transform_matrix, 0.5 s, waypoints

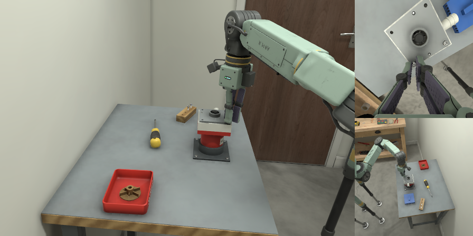R 593 -78 140, 0 0 -100, -70 -71 0, 7. Base. Camera 820 630 473, -10 -90 -43, -100 9 4
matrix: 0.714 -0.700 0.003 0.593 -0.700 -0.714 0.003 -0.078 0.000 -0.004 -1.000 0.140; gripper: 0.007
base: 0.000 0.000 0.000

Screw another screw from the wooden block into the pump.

matrix: -0.399 -0.917 0.003 0.600 -0.917 0.399 0.000 -0.077 -0.002 -0.003 -1.000 0.139; gripper: 0.005
